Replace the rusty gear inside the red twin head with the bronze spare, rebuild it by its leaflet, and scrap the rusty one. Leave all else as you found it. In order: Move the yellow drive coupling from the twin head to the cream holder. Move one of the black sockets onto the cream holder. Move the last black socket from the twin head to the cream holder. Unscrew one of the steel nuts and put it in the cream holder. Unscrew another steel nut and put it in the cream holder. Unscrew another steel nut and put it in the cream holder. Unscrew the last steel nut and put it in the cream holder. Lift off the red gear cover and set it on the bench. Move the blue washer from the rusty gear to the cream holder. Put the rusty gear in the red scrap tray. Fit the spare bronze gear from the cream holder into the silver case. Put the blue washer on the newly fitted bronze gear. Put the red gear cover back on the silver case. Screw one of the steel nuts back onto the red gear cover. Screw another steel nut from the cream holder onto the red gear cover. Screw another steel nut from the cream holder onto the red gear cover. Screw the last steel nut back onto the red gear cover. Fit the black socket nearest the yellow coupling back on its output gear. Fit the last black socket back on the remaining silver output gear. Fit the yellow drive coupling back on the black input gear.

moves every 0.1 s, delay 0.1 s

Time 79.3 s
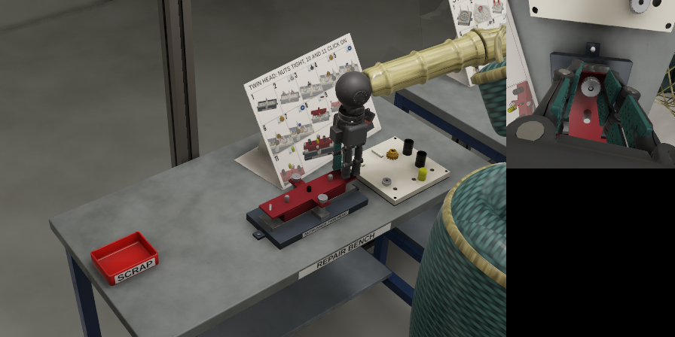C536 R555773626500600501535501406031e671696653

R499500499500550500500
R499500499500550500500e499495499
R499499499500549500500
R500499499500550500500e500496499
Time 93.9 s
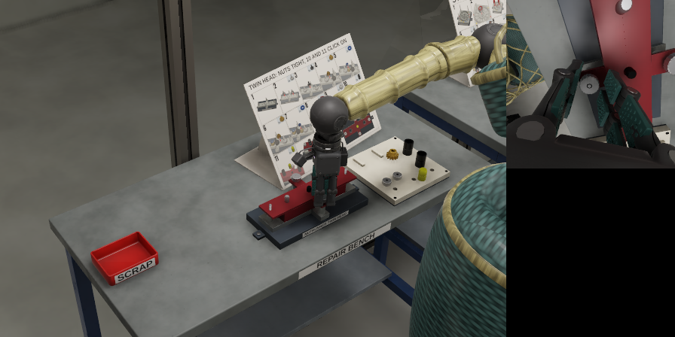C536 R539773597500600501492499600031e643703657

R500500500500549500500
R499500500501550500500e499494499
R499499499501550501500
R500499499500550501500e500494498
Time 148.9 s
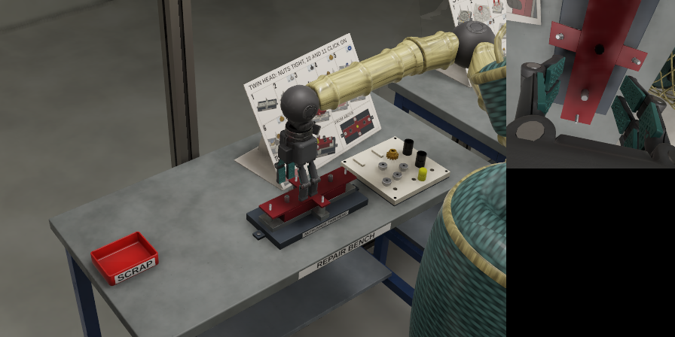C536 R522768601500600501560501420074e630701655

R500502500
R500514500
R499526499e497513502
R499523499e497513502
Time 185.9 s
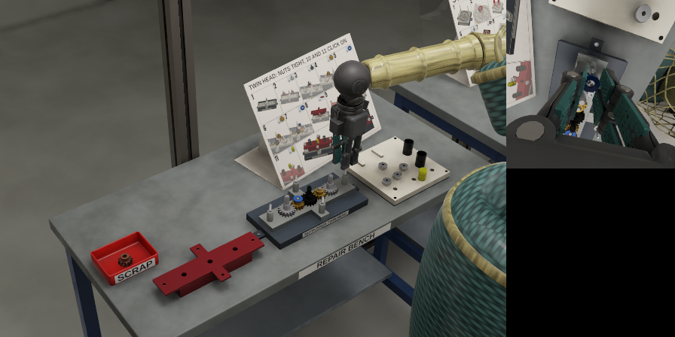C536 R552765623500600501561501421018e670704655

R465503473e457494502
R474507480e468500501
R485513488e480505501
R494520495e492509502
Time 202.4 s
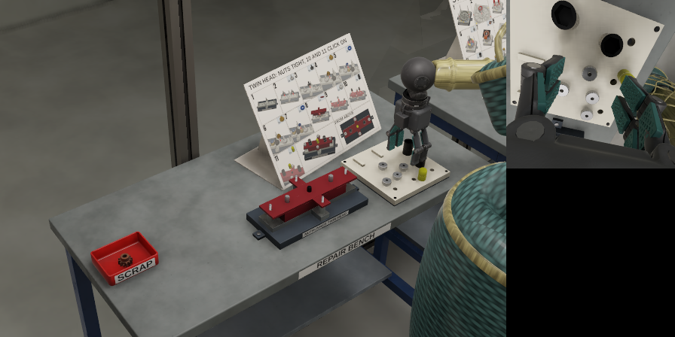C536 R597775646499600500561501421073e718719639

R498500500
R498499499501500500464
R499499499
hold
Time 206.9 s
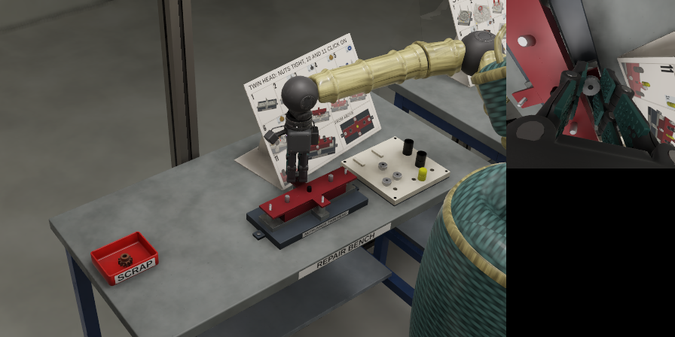C536 R523772617500600501496499600020e637709657

hold
hold
R501502499500522500500
R501502499500543500500e502497500
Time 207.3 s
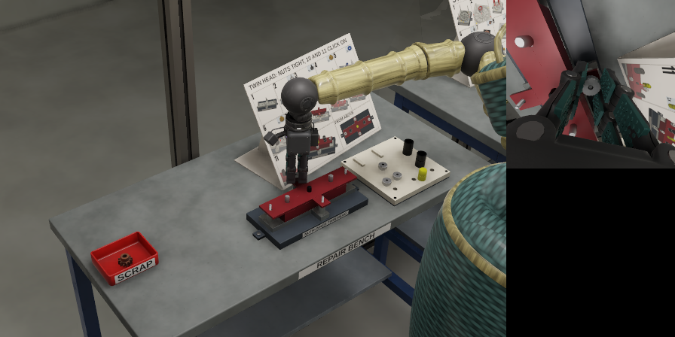C536 R523773617499600501500499600020e637710658

R501502499500550500500
R501502499500550500500e501498500
R501502499500551500500
R501502499500551500500e501498500
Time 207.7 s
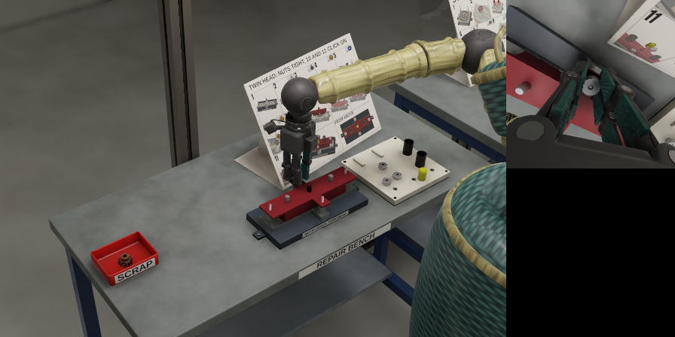C536 R523773617500600501567500574020e637708657

R501502499501551500500
R501502499501551500500e499496499
R501502499500551500500
R501502499500551500500e499496499
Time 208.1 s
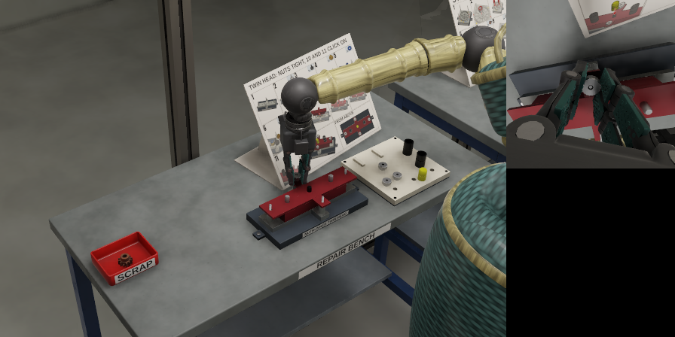C536 R523773617500600501600500507020e637705657

R500501499500551500500
R500501499500551500500e499496499
R500501499501551500500
R500501499501551501500e500496499
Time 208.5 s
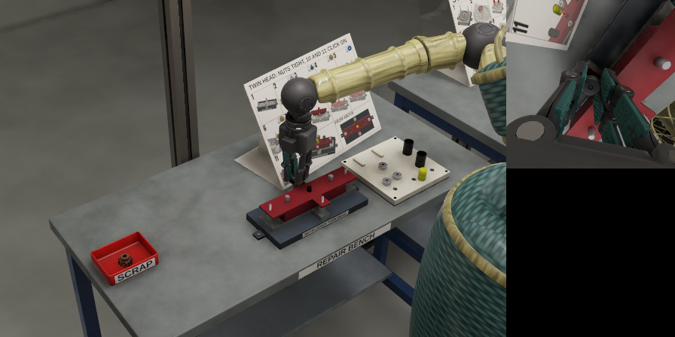C536 R523773617500600501577501436020e636703656

R500501499501551500500
R500501499500551500500e500495499
R500501499500550501500e500496499
R500501499501550500500e499495499
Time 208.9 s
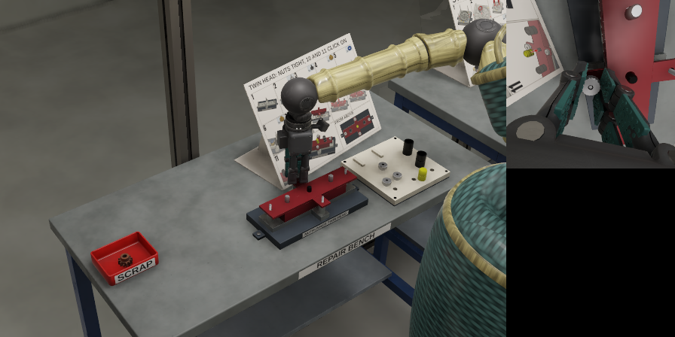C536 R523773617500600501511501401020e636700656

R500501499501550500500
R500501498500551501500e500493498
R500501498501551501500e500495499
R500501498501550500500
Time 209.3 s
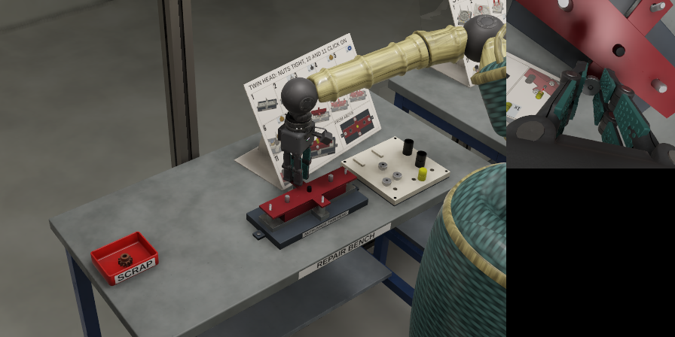C536 R523773617500600501439500421020e636697655

R500501498500550500500e499493498
R500501498500551500500
R500501498500550500500e499493498
R500501498500550501500e500495499
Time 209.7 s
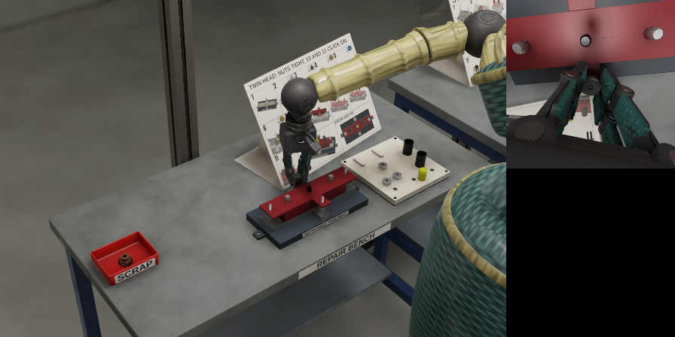C536 R523773617500600501401500484020e636693654

R500501498500551501500
R500500498500551500500e498491497
R500500498500541500500
R500500498500521500500
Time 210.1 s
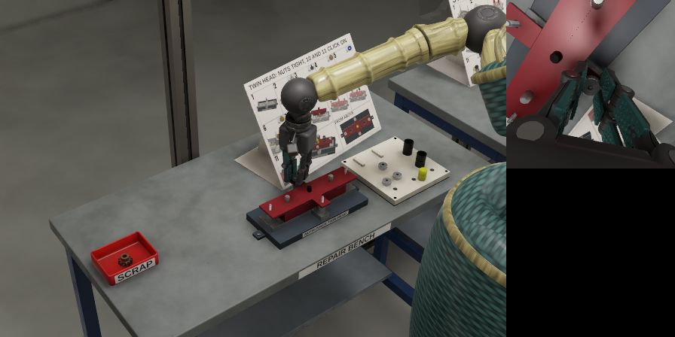C536 R523773617500600501417500555020e635690653

hold
hold
R500500498500500500511
hold
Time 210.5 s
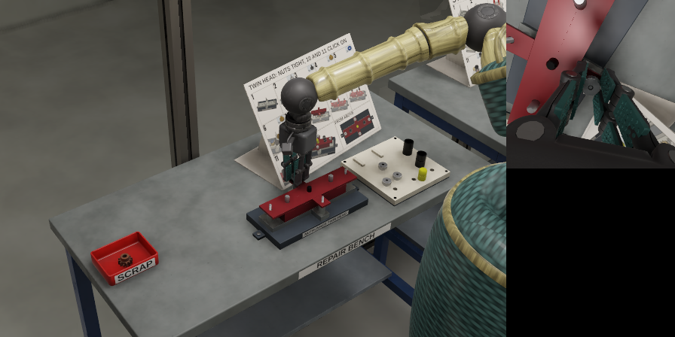C536 R523773617500600501423500564020e635689653

hold
R500500501
R501500501500498500500
R501500500500481500500e501507502
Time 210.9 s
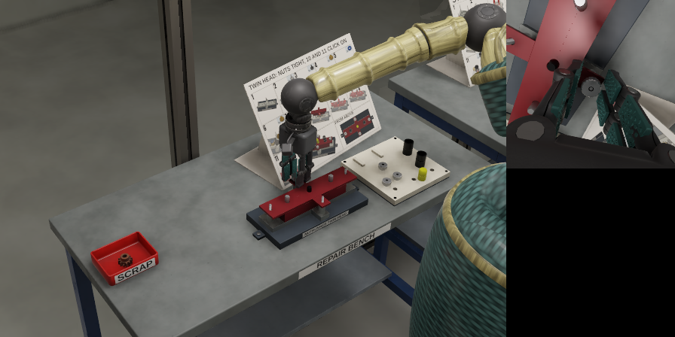C536 R523773617500600501423500564031e635689653

R500499500500461500500
R500500500500452500500e501510503
R500500500500450500500e501511503
R500501499500450500500e502510503
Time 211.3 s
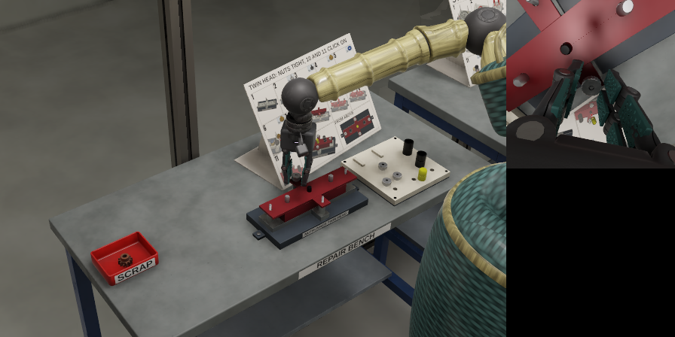C536 R523773617500600501401500512031e636692654

R499500499500450500500e500508502
R499500499500450499500e499508502
R499500500500450499500
R500500500500450500500e501508502
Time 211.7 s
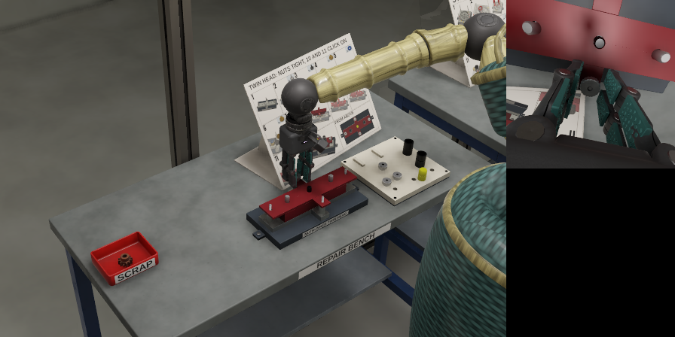C536 R523773617500600501420500440031e636696655

R500500499500450500500
R500500499500450499500e500508502
R500500500500450499500
R500500500500450500500e502508502
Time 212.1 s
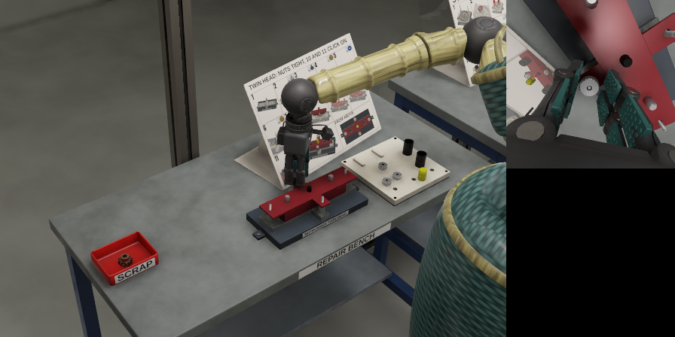C536 R523773617500600501484501401031e636699655

R500499500500450500500
R500500500500450499500e500508502
R499500499500450499500
R500501499500450500500e500507501
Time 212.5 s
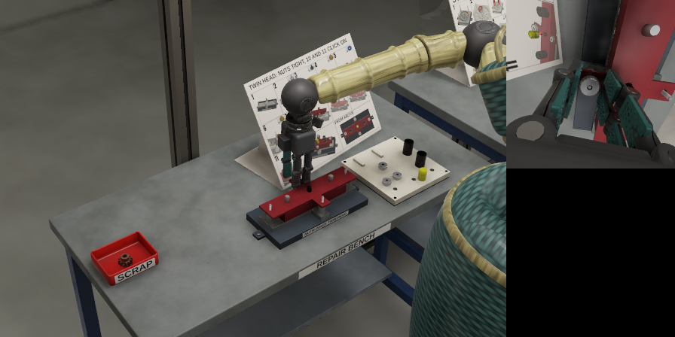C536 R523773617500600501557501418031e636701656

R500500499500450500500e502509502
R500500500499450500500
R500499500500450499500e500505501
R500499500500450499500
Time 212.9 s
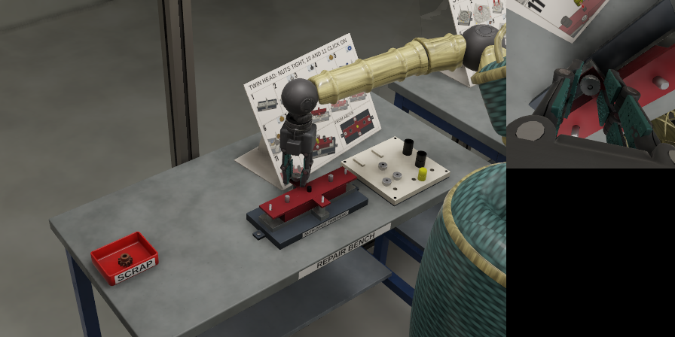C536 R523773617500600501598501479031e637704657

R500500499500450500500e500507501
R500500500500450500500
R500501500500450500500e501506501
R499500499499450500500
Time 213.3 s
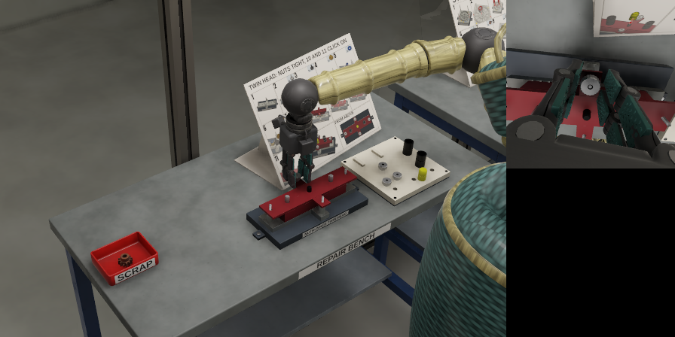C536 R523773617500600501585500552031e637706657

R500500499500450499500e500506501
R500499500500461499500
R500500500500481500500
hold
